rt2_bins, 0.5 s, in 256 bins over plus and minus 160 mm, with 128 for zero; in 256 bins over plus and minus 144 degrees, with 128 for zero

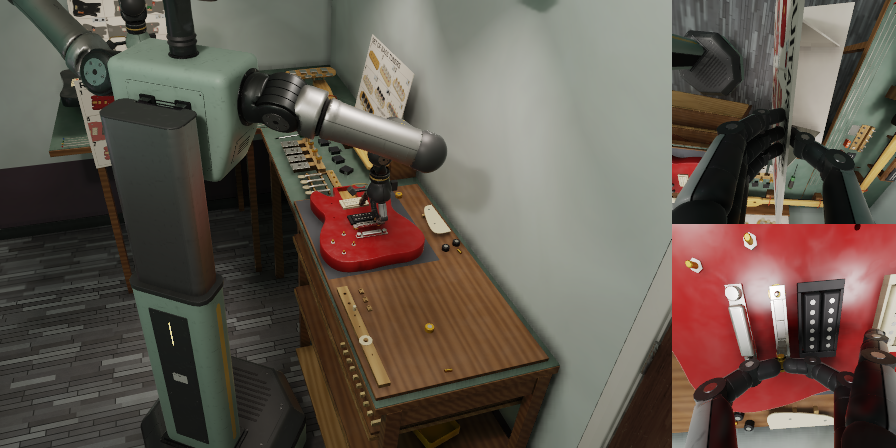R 381 -401 80, 3 -1 -100, 82 58 2, 2, tips 0 -12 128, 23 92 138, 0 7 130, -23 91 139. L 433 413 402, 6 5 -100, 72 69 8, 0, tips 0 9 144, 23 -6 146, 0 -6 146, -23 -6 145. Base. Camera -1059 -747 1122, 77 26 -59, 33 -94 2

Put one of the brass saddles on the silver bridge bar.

0 126 135 123 124 125 128 255 128 128 128 128 128 128 128 128 128 128 128 128 128 128 128 128 128 128 255 128 128 128 128 128 128 128 128 128 128 128 128 128 128 128
